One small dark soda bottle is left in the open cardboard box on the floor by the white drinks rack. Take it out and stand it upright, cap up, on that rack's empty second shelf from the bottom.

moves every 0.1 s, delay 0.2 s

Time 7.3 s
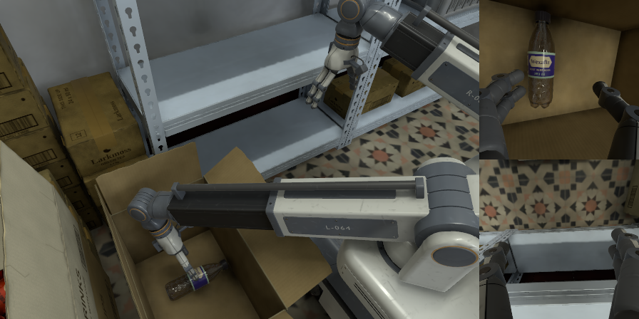C548 R569644441500600500414500450126t500425646i512574647m488574647e588590427 L467731356536591480546464419088t500553645i512448647m488448647e468667362

L497543500t500498500i500502500m500502500
L497553500t500494500
L498547501t500496500
L500535500501500501500t500499500
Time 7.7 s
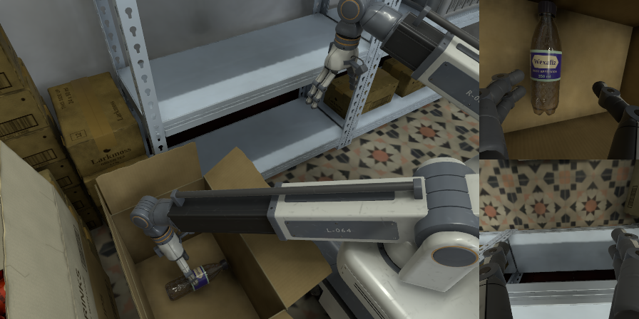C548 R569644441500600500414500450126t500425646i512574647m488574647e588590427 L466742357535592480546465418086t500552645i512449647m488449647e468674362

L501523500t500497500i500503500m500503500
L500511500t500498500i500504500m500504500
L500505500t500498500i500504500m500504500
L500501500t500502500i500500499m500500499
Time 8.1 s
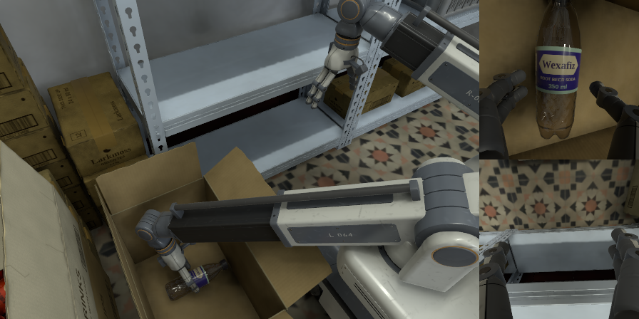C548 R569644441500600500414500450126t500425646i512574647m488574647e588590427 L466755357534592481546466418080t500548645i512451647m488451647e467687362

Lt500497500i500503500m500503500
L500499500t500497500i500505500m500505500
hold
Lt500497500i500505500m500505500
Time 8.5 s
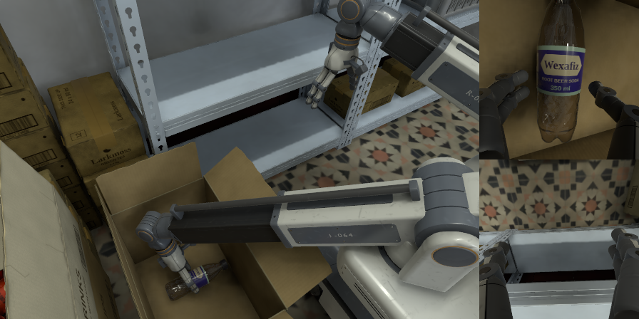C548 R569644441500600500414500450126t500425646i512574647m488574647e588590427 L466757357534592481546466418076t500546646i512454647m488454647e467689362

Lt500496500i500505500m500505500
Lt500496500i500505500m500505500
Lt500495500i500505500m500505500
Lt500495500i500505500m500505500
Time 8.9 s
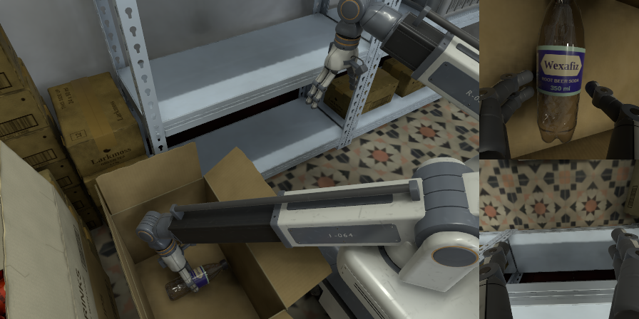C548 R569644441500600500414500450126t500425646i512574647m488574647e588590427 L466757357534592481546466418065t500542645i512460647m488460647e467689362

Lt500495500i500505500m500505500
Lt500495500i500505500m500505500
Lt500495500i500505500m500505500
Lt500498500i500501500m500501500
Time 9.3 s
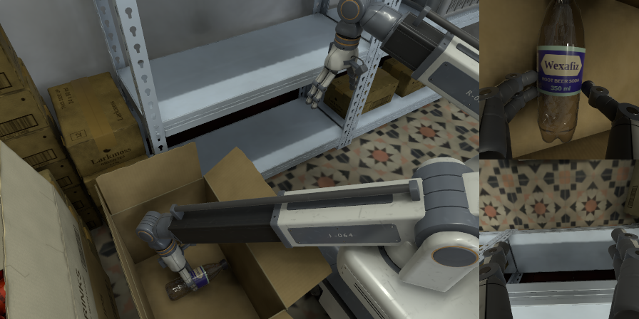C548 R569644441500600500414500450126t500425646i512574647m488574647e588590427 L466757357534592481546466418054t500537646i512466647m488466647e467689362

Lt500495499i500503499m500503499
Lt500491499i500506499m500506499
Lt500491498m500507498
Lt500490498i500508499m500508499
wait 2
L500493499
L499486498
L499475495
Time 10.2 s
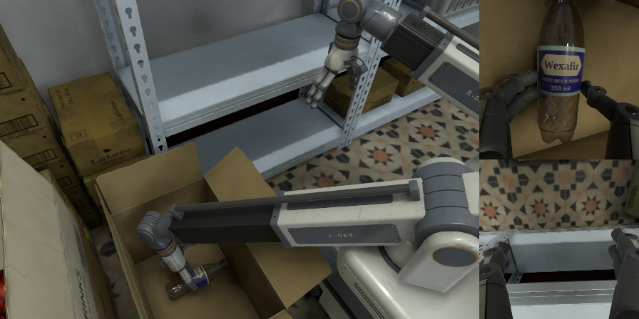C548 R569644441500600500414500450126t500425646i512574647m488574647e588590427 L466757357534592481546466418051t500535645i512467647m488467647e467689362

L498465493
L498453491
L497446490
L498441492
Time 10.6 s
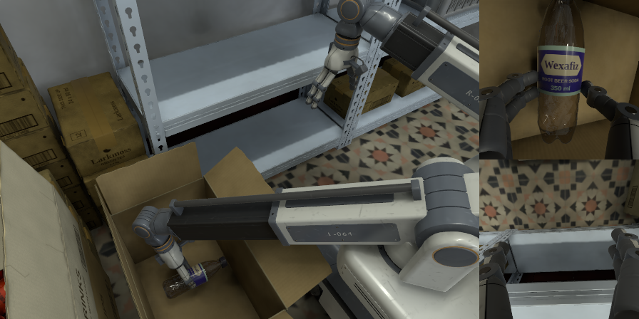C548 R569644441500600500414500450126t500425646i512574647m488574647e588590427 L466746355534592481546466418051t500535645i512467647m488467647e467681360

L499441495
L500446498
L500455499
L500472500
